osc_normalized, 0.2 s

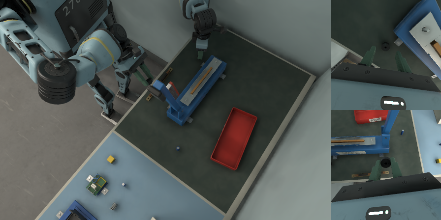R 428 -98 176, 69 -12 -71, 2 -98 18, 26. L 513 205 58, 1 0 -100, 40 -92 1, 56. Base. Camera 773 -463 1055, -23 31 -92, 85 52 -4

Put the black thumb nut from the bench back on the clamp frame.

[0.000, 0.000, 0.000, 0.000, 0.000, 0.000, 1.00, -0.002, 0.005, -0.018, -0.001, 0.010, 0.023, -0.01, 0.000, 0.000, 0.000]
